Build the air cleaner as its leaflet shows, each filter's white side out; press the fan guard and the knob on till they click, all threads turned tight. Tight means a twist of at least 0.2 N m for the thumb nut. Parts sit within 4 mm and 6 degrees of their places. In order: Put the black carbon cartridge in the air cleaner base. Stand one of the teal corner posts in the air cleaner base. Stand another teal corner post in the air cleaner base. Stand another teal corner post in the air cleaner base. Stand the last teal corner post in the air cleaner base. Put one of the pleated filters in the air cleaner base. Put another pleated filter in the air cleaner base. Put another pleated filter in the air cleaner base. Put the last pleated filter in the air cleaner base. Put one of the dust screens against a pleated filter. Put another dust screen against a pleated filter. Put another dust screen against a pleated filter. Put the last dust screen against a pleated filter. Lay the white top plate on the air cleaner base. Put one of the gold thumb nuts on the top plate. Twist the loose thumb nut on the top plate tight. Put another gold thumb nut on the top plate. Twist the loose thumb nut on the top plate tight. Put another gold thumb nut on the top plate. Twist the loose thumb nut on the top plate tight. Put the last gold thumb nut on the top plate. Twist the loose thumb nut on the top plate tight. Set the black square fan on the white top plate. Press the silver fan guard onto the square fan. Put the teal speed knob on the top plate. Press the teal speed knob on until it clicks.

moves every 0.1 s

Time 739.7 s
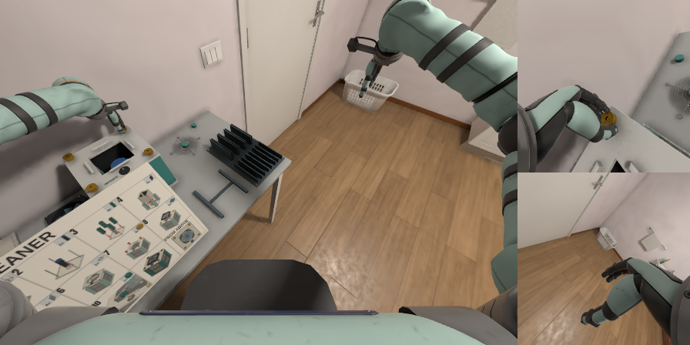C555 R580573382499600497554503584068t512498604i518580605m503580605e605542299 L377607375500600500554500416019t513477604i517444605m504446605e380544283 E500552

Lt503473490i500517494m500507496
Lt502479493i499514496m500505498
Lt502478492i499515495m500506498
L501499499t502476491i499517494
L501499499
L501499499500502499500t503475490i499518493
L501499500500506499500t503473488i499520492m501507497
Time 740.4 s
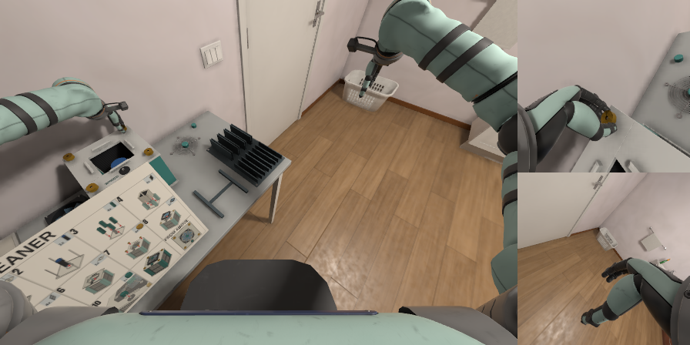C555 R580572382499600497554503584068t512498604i518580605m503580605e605542299 L377607375500600500553500415016t513475604i518444605m503447604e380544283 E500552

L501499500500509500500t503471486i499521491m501508496
L502498499500512500500
L502498500500514500500m501507497
L502499500500515500500t502471487
L502498499500515500500
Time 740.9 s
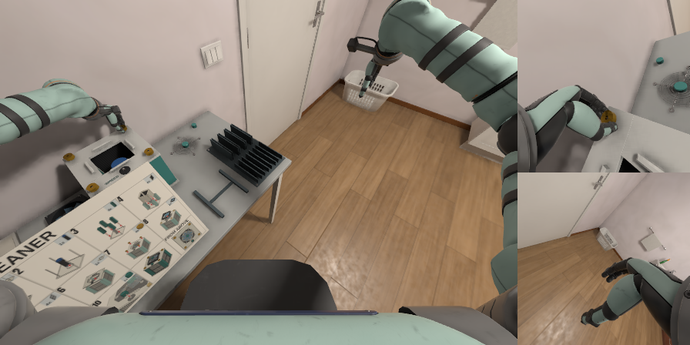C555 R580572382499600497554503584068t512498604i518580605m503580605e605542299 L377607375500600500535500406016t514475604i515444605m503448604e379545281 E500552

L503498500500513500500
L503498500501510500500
L503498499501506500500t499471487
L504498500500502500500
hold
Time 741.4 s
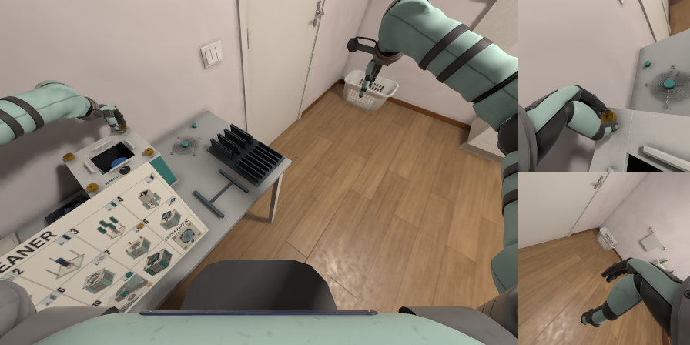C555 R580572382499600497554503584068t512498604i518580605m503580605e605542299 L377607375500600500518500402016t516475604i515444605m504448604e378546280 E500552

hold
L504498500500505500500t498471487i502522492
L504498499500510500500
L504498499500512500500
L504499499500513500500t498472487i495518493
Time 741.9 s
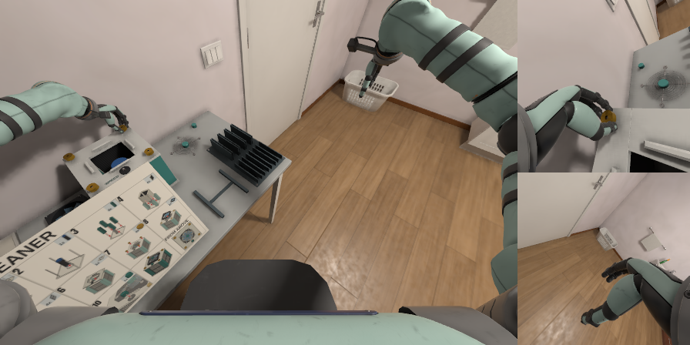C555 R580572382499600497554503584068t512498604i518580605m503580605e605542299 L377607375500600500507500400014t514474604i523447605m503447604e378547280 E500552

L504499499500514500500t498473488i494515494
L504498499500515500500t498475489m501507498
L504499499500513500500m501506498
L504499499500511500500t498476490m501508497
L502499499500507500500m501509496
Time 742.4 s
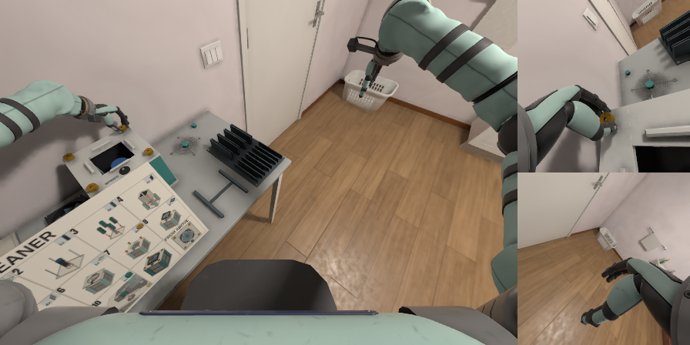C555 R580572382499600497554503584068t512498604i518580605m503580605e605542299 L378607375500600500486500401016t514474604i518446605m503445605e378550280 E500552

hold
hold
L501498499500504500500t498475489
L501498499500509500500t498474488i500516494m501510496
L501499498500512500500
